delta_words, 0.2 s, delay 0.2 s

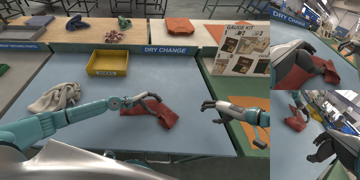R 346 480 218, -12 98 16, -61 -20 77, 50, tips 15 14 125, 21 79 125, 4 80 125. L 113 505 277, 84 36 -40, -43 0 -90, 66, tips 15 -6 124, 21 -87 125, 4 -87 125. Base. Head 15 53. Camera 1395, 0 80 60, 100 0 0

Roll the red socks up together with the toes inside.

R left 46 up 2 away 3 tipaway 0t500500500i500500500m500500500 L left 18 up 20 away 7 tipaway 3 ccw 8 tipleft 8 close 1t500499500i500501501m500500500 B500500500 E499500
